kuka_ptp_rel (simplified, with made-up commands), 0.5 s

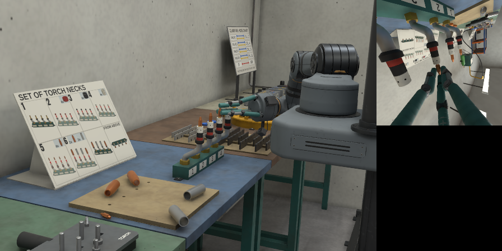R joints 84 -20 89 53 18 135 135, 457 -334 182, 61 79 0, -69 53 -49, 14. Torso joints 887. Base. Camera -125 1228 475, 40 -89 -21, -91 -42 3

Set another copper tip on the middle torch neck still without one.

PTP_REL {A1 -0.02, A2 -0.06, A3 -0.02, A4 0.18, A5 0.14, A6 -0.02, A7 -0.09}
GRIP(30.3)
